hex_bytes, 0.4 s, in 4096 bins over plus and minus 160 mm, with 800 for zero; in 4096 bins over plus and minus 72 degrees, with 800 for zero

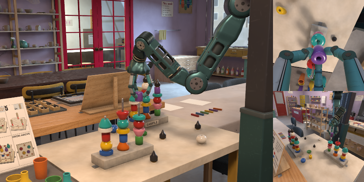R 7 278 1377, 0 100 0, 38 0 -92, 28, tips 0 -22 151, 20 11 151, -19 11 151. Base. Camera 549, 0 19 98, 100 1 0

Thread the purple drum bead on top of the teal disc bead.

7FC7ED850800800800E92800800800800800800800800800800800800
